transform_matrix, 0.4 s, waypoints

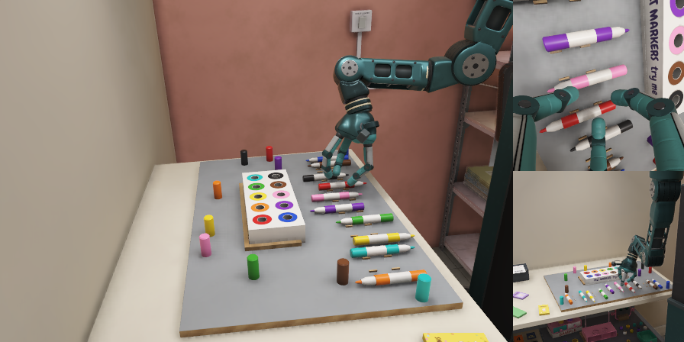R 444 -133 72, 37 -5 -93, 49 -84 24, 43, tips 0 -36 153, 23 13 153, -23 13 153. Camera 947 638 498, -32 -85 -41, -93 38 -6
matrix: 0.793 0.488 0.366 0.444 0.539 -0.841 -0.048 -0.133 0.284 0.236 -0.929 0.072; gripper: 0.043; thumb: 0.000 -0.036 0.153; index: 0.023 0.013 0.153; middle: -0.023 0.013 0.153

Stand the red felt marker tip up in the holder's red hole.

matrix: 0.867 0.256 0.428 0.415 0.333 -0.936 -0.115 -0.145 0.371 0.242 -0.897 0.072; gripper: 0.027; thumb: 0.000 -0.027 0.152; index: 0.021 0.013 0.152; middle: -0.021 0.012 0.152
